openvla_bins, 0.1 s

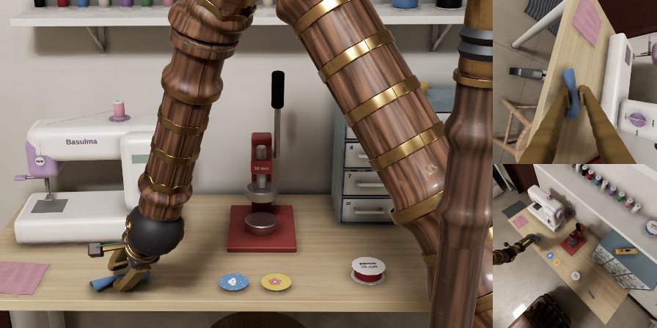R -261 228 1362, -34 38 86, -33 -91 27, 19. Camera 771, -1 -92 -39

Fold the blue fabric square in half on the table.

128 128 128 128 128 128 37
